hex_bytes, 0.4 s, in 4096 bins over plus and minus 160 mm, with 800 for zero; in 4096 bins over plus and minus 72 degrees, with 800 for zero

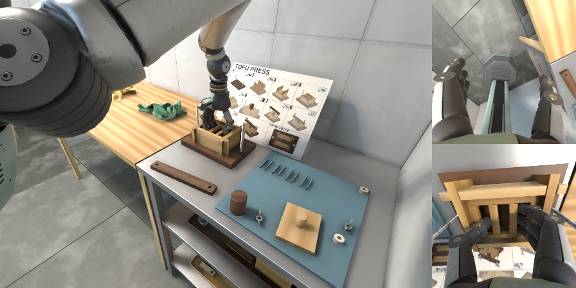R 11 396 706, 1 100 0, -79 0 62, 44, tips 0 -31 145, 23 31 146, 0 31 146, -23 30 147. L -498 295 584, 0 100 0, 97 0 22, 126, tips 0 76 145, 23 -74 147, 0 -74 147, -23 -74 147. Base. Camera 483, 0 55 83, 100 0 0

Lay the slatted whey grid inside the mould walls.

80F80093B800800800C3C800800800800800800800800800800800800800800800800800800000800800800800800800800800800800800800800800800
